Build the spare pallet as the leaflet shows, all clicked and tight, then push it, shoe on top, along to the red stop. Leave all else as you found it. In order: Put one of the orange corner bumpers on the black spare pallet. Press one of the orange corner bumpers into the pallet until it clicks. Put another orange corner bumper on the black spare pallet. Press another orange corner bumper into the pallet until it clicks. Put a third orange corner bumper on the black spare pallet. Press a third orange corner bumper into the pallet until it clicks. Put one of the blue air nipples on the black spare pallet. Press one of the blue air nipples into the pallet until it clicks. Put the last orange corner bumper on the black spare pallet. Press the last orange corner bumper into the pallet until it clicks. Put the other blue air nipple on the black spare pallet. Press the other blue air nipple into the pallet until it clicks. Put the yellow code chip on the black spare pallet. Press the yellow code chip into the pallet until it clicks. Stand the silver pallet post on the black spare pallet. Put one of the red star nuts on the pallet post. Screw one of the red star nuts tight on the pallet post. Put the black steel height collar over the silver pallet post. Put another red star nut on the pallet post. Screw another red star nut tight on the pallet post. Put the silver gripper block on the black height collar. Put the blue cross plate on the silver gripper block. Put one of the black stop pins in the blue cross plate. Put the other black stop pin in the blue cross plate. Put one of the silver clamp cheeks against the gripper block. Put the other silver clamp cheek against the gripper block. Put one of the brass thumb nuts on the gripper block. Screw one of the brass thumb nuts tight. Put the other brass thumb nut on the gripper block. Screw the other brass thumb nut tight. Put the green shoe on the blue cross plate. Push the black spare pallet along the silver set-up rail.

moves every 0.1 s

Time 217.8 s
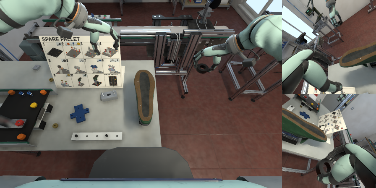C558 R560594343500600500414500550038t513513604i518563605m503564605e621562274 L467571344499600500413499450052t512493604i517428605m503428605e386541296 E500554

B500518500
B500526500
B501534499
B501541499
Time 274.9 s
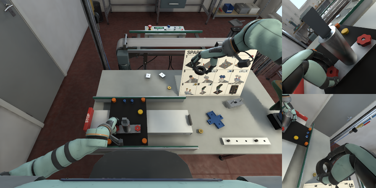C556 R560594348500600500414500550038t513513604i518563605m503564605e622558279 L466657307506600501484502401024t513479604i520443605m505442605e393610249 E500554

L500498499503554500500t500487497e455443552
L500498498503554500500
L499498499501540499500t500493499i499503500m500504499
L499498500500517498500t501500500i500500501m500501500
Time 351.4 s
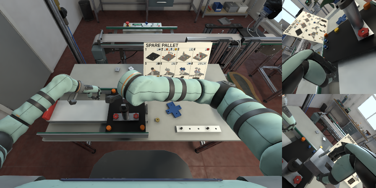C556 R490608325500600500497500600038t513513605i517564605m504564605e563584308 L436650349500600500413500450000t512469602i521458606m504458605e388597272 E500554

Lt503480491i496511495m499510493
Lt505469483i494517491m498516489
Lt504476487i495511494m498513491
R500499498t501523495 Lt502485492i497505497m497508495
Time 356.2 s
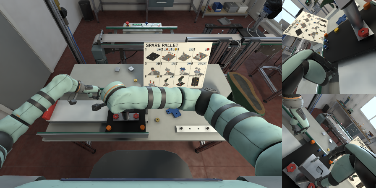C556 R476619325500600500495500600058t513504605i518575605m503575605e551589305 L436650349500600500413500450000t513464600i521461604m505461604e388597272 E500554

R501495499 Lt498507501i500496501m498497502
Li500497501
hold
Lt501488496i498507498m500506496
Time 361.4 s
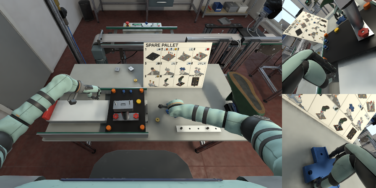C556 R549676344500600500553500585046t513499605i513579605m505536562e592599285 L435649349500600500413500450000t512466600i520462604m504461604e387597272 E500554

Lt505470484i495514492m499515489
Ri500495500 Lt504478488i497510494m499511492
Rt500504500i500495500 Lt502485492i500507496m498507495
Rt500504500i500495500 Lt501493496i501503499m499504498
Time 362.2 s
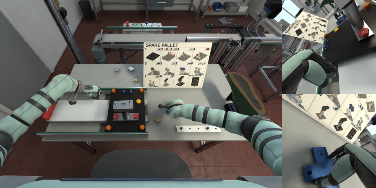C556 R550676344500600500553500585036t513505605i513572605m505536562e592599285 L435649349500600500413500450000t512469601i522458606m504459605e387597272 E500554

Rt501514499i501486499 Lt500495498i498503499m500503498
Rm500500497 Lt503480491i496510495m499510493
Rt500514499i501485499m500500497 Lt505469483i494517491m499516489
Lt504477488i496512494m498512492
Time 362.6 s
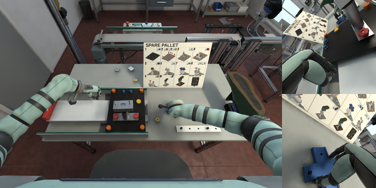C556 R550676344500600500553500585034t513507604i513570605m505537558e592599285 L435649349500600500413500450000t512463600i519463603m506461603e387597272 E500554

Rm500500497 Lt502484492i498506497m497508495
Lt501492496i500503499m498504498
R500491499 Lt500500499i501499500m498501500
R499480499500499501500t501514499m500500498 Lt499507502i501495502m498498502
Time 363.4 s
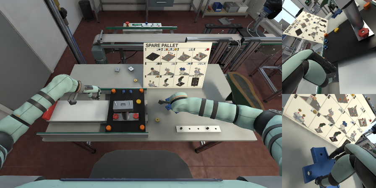C556 R545656343500600501541500591034t513506605i513570606m505537553e598593286 L435650349500600500413500450000t512467601i521459605m504460605e387597272 E500554

R476455493500485500500e505484510 Lt505469483i494517491m499515489
R472457492499483500500e501485513 Lt504476487i495512494m498512492
R469459491499482500500e497485514 Lt502484492i497505497m497508495
R467462490500481500500e494486515 Lt501493496i500503499m498504498
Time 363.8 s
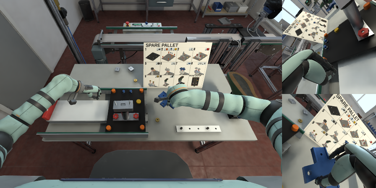C556 R532638340500600500516500599034t513506605i513570605m505538553e599586291 L435650349500600500413500450000t513463601i520462604m506461604e387597272 E500554

R465463489500481500500e491486517 Lt500500499i501500500m498500500
R464465489500480500500e487487518 Lt499507501i501496501m498497501
R462466489500480500500e485487518 Lm500497502
R461468488499480500500e481487519 Lt499506501
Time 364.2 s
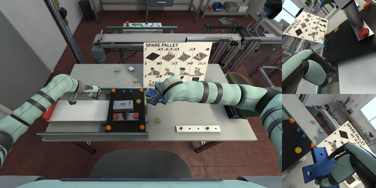C556 R515623335500600500486500599034t513506605i513570605m505538553e594580299 L435650349500600500413500450000t512468601i520461604m504458605e387597272 E500554

R460470488499481500500e478487519 Lt500503501m500500501
R460472488500482500500e476488518 Lt502487495i499504498m499508495
R459473487500482501500e473489517 Lt504474487i496510494m499514490
R457476486500483501500e469490516 Lt505470483i496512493m499515489
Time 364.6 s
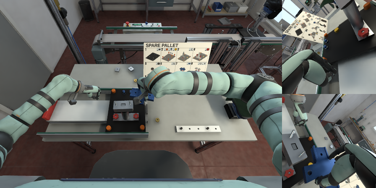C556 R497612330500600500458500591034t513506605i513570605m505538553e583575307 L435650349500600500413500450000t512462599i519463604m504462603e388597272 E500554

R456481487500486500500 Lt503481491i497508496m500509495
R456486487500488500500 Lt502490495i500505498m500506497
R463496488500490501500 Lt500497498i502502499m499501500
R476508492500493501500 Lt499505501i504500501m499497502
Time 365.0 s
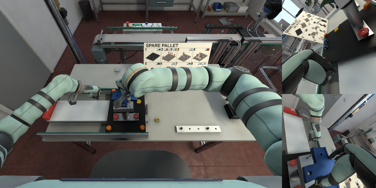C556 R479609325501600500443501582034t513506605i513570605m505538553e568572312 L436650349500600500413500450000t513462600i520461604m504462603e388597272 E500554

R489510495500496501500 Lt498508501i502496501m500496502
R498504497 Lt499508502i501497501
Li500499500
Lt500495499i499502499m500503498
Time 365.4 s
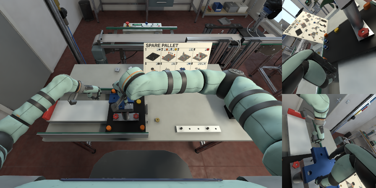C556 R477611325500600500441500581034t513506605i513570605m505538553e565575312 L436650349500600500413500450000t511470601i521460605m504458605e388597272 E500554

R501499499 Lt503480492i497509496m499510494
Lt505469483i495513492m498516489
Lt504475487i496509495m498512492
R502498499 Lt503484492i498504498m497508495
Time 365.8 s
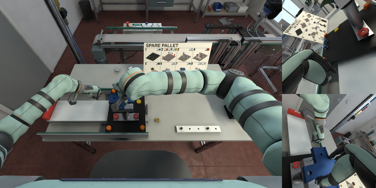C556 R477612325500600500441500581034t513506605i513570605m505538553e565575312 L436650349500600500413500450000t512463600i519463603m506461604e388597272 E500554

Lt502492496i500501500m497504498
Lt501500499i501498501m498501500
Lt500507501i501495502m498498502
hold
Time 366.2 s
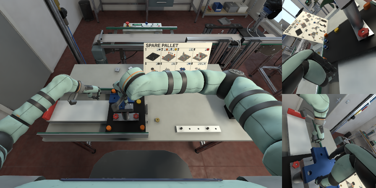C556 R477612325500600500441500581034t513506605i513570605m505538553e565575312 L436650349500600500413500450000t512466600i521459605m504459605e388597272 E500554

R501500499 Li501498501
R500504499500498500500 Lt501495499i499503499m500503498
R500507498500497500500 Lt503480492i496511495m499510493
R501507498 Lt505470483i494516491m499516488
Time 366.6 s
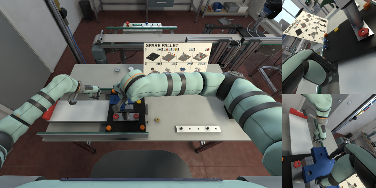C556 R477614325500600500439501580034t513506605i513570605m505538553e566576311 L436650349500600500413500450000t514464600i521462604m506462603e388597272 E500554

R501506499 Lt503477487i495511494m498511492
R501503499 Lt501485492i497506497m497507496
Lt500493496i500504498m498503499
Lt499501499i501501500m498499501
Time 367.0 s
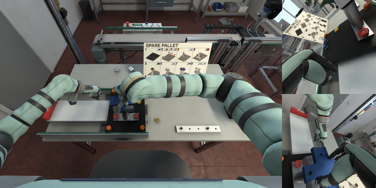C556 R477616325500600500439501580034t513506605i513570605m505538553e566578310 L436650349500600500413500450000t514462600i521461604m505462603e388597272 E500554

Lt498508502i500496502m498496503
hold
Lt499506502
Lt500495499i499503499m500503498
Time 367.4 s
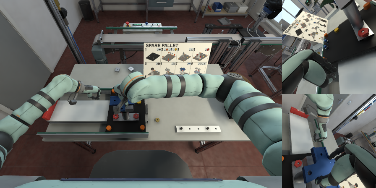C556 R477616325500600500439501580034t513506605i513570605m505538553e566578310 L436650349500600500413500450000t512470602i521459605m504458606e388597272 E500554

R502497499 Lt503480491i496510495m500510493
Lt505469483i494516492m499516489
Rt499514499 Lt504476487i495512494m499512492
Lt502485493i497506497m498508496
Lt500493496i499504498m498504498
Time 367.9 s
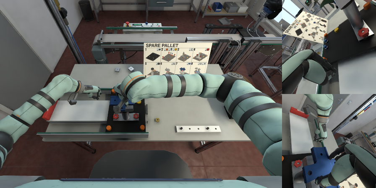C556 R477616325500600500439501580034t513506605i513570605m505538553e566577310 L436650349500600500413500450000t513463600i519461604m505461604e388597272 E500554

R501504499 Lt499501499i501500500m498500500
R501513499 Lt498507501i501497501m499497501
R501516498
R501514498i501487499
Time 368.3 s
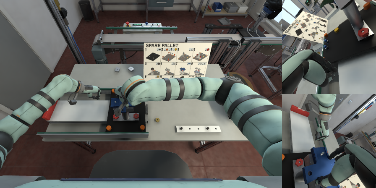C556 R477621325501600500439501580034t512507604i513570605m505538553e566581309 L436650349500600500413500450000t512467601i521459605m504459605e388597272 E500554

R501509499t500506500i500494500 Lt500496499i499503499m500503499
Rt500499500i500501500 Lt502481492i496510495m499510494
Lt505470483i494516491m498516489
Rt500498500i500501500 Lt504476487i496512494m498512492
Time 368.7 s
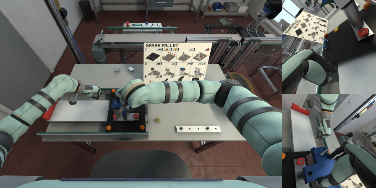C556 R477624325500600500439500580037t512505604i513572605m505538553e566582308 L436650349500600500413500450000t512464600i519463603m506461604e388597272 E500554

Rt500498500i500502500 Lt502485492i498506497m497508495
Rt500497500i500503500 Lt501492496i500502499m497504498
Rt500492500i500509500m500499504 Lt501500499i501499500m498500500
Rt500495500i500507500m500500505 Lt500507501i501495502m498497501
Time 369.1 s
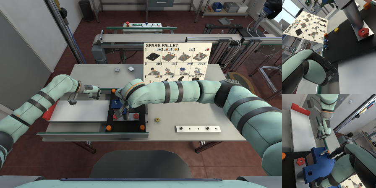C556 R477624325500600500439501580042t512501605i512576605m505537553e566582308 L436650349500600500413500450000t512463600i520462604m504460604e388597272 E500554

Rt501497500i500504500m500500505 Lm500498502
Rm500500505
Rm500500504 Lt501496499i499503499m500503498
Rt500501500m500500504 Lt502481492i496510495m500511493
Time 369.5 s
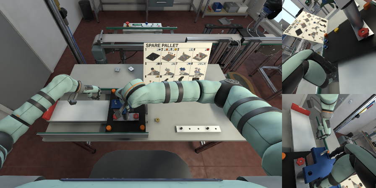C556 R477624325500600500439501580047t513498605i512580605m505537560e566582308 L436650349500600500413500450000t512469601i521459605m504459606e388597272 E500554

Rm500500502 Lt505470483i494516491m499516488
Lt504474485i495513493m498513491
Lt502482491i496508496m498509494
R501495499 Lt501490495i499505498m498505498
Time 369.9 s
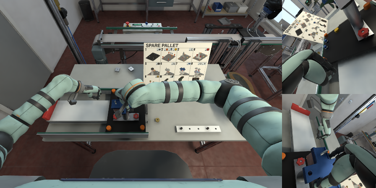C556 R477624325500600500439501580046t513499605i512580605m505537562e566582308 L436650349500600500413500450000t513462600i518461604m505462603e388597272 E500554

R501489499 Lt500497498i501503499m498501500
R501486499 Lt499505501i502499501m500498502
R501486498 Lt499509502i501497501m502496502
R501490499
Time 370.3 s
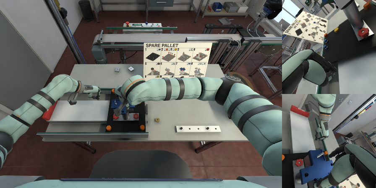C556 R477619325500600500439500579046t513499605i512580605m505537562e566579310 L436650349500600500413500450000t512465600i521459605m504461604e388597272 E500554

R501495499
Lt500495499i499503499m500503498
Lt503480492i496511496m499510494
Lt505469483i494516491m498516489
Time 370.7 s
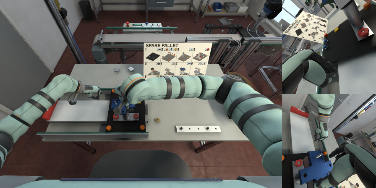C556 R477618325500600500439501580046t513499605i512580605m505537562e566579310 L436650349500600500413500450000t512465600i520461605m505460604e388597272 E500554

Rt500499500i501500500m500500501 Lt504473484i495514492m498514490
Rt500497500i502503500m499501512 Lt504475484i496511493m496513491
Rt500494499i505506499m499510529 Lt504476484
Rt500492499i506508499m499535540 Lt504477484
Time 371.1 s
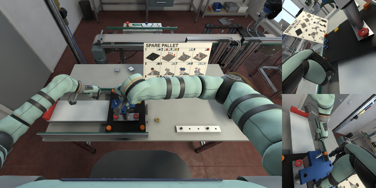C556 R477618325500600500439501580051t513497604i515583605m504537575e566579310 L436650349500600500413500450000t512463600i518462603m506461604e388597272 E500554

Rt500493499i505507499m501546531 Lm496512492
Rm501543514 Lt503478484i499511494
Rm501525502 Lm496511493
Rm501511500 Lt503478484i500510495m495510493
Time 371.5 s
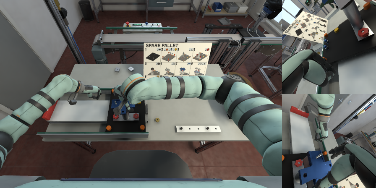C556 R477618325500600500439501580080t513490603i520590604m505586605e566579310 L436650349500600500413500450000t511463599i517462603m506461603e388597272 E500554

Ri501499500m501500500 Lt503479484
R504490498500498500500t500505501i500494501m500491500 Lt502485489i503506498m497507496
R509477498500496500500t500511501i500489501m500489500 Lt501492493i505501500m496501500
R523474496500494500500t500513501i500486501m500488500 Lt500499497i506497501m496498502
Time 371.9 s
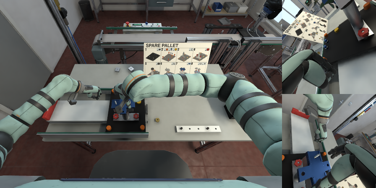C556 R479613324500600500437500578075t513494604i520583605m505581605e568576311 L436650349500600500413500450000t511464598i520464603m506460603e388597272 E500554

R541480493500491500500t500513500i500487500m500488500 Lt499507501i503491503m497495504
R554493490500489500500t500511500i500488500m500488500 Lt499510503i503491503m500495503
R559507489500486500500t500512500i500489500m500488500 Lt501502502i500498501m501501500
R559517490500484500500t500512500i500488500m500488500 Lt503484495i496510497m500510494
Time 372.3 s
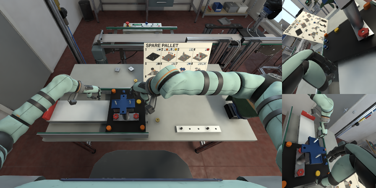C556 R500610321500600501425499566045t513509605i520568605m506567605e592573303 L436650349500600500413500450002t510470599i523455606m503456607e388597272 E500554

R557523490499483500500t500511500i500490500m500495500 Lt505470486i493518492m499517488
R554528491499482499500t500508500i500495500m500495500 Lt505474487i494515492
R552531491500482499500t500503500i500497500m500497500 Lt503486493i497509495m500507495
R550534491500482500500t500499500m500498500 Lt501495499i500506497m499503499
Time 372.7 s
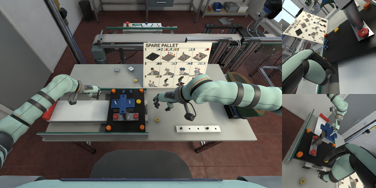C556 R524623317500600500410500543027t513519605i520559605m506559606e614571285 L435650349500600500413500450000t513456596i517462604m504466600e387597272 E500554

R548537492499482500500t500504499i500496499m500497499 Lt500502501i502502500m499498502
R546541493499483499500t500501500i500499500m500499500 Lt500508503i504497502m500490506
R543543493500484499500t500506499i500498499m500497499e509505481 L500499499t498515505i502494502m500488505
R537546494501485500500t500500501i500501500m500501500 Lm500489505
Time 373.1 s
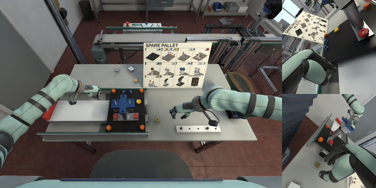C556 R544641314500600499402500518022t513521604i520556605m506557605e622569273 L435650349500600500413500450000t513458597i521460605m504465600e387597272 E500554

R531549494501486500500t500499500m500501500 Lt498514505
R522545495500489499500t500498500 Li501497501
R512537497500493499500 Lt499504502i501497501m500499501
R505523498501496499500 Lt502486495i498505498m499508496
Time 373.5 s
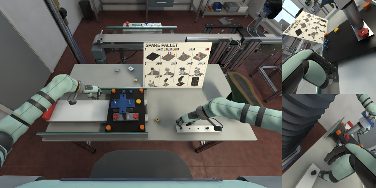C556 R554661312499600499400499502024t513521604i520557605m506558605e620578270 L435650349500600500413500450002t511471602i522458606m504456605e387597272 E500554

R501508499 Lt504473487i495513494m499514492
Lt505469483i494516492m499516490
Lt503480489i497512494m499510494
Lt502487493i502510496m498506496
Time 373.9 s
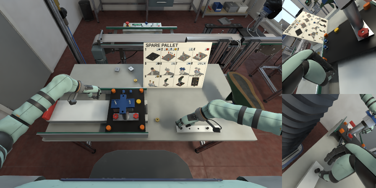C556 R555663312500600500400500501024t513521604i520557605m506558605e619580270 L435650349500600500413500450000t513462600i517459605m505462602e387597272 E500554

Lt500494497i502506498m498502499
Lt499502500i501500500m498498501
R499498500 Lt498509502i500495502m498495503
hold
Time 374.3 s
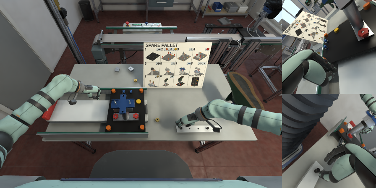C556 R554663312500600500400500501024t513521604i520557605m506558605e619580270 L435650349500600500413500450000t513464600i521460605m504460603e387597272 E500554

R499499499 Lm500497502
Lt500495498i499502499m500503498
Lt503480492i497510496m499511494
R500501499 Lt505469483i495516492m499516489
